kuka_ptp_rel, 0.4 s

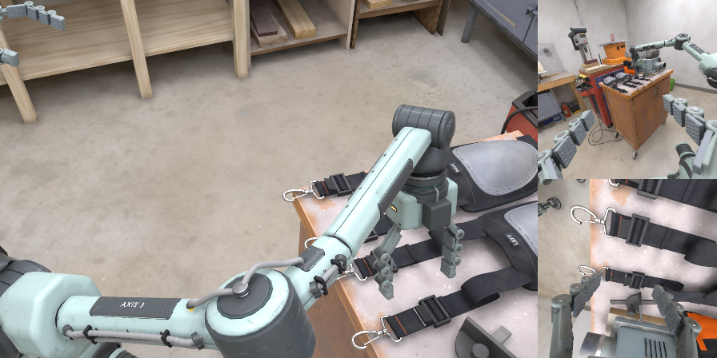R joints -9 115 4 80 -80 101 -55, 395 -650 878, -24 -23 -94, 72 -69 -2, 92. L joints 57 53 -25 117 -54 59 -24, 464 56 1042, 9 -98 -16, -99 -10 7, 116. Torso joints 205. Camera -98 -646 1574, 61 30 -73, 43 -90 0

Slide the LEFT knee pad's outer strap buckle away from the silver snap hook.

R: PTP_REL {A1 0.48, A2 -3.29, A3 4.26, A4 0.26, A5 7.80, A6 -2.20, A7 3.61}
R: GRIP(94.7)
